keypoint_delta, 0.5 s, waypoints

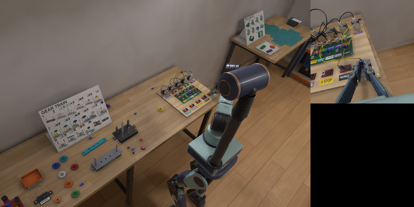R 615 1333 1511, -48 72 50, 73 1 68, 11. Base. Camera 1384, 7 71 70, 100 -9 0

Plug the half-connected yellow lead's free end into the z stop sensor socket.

R500500500489500490511500510 B500500500
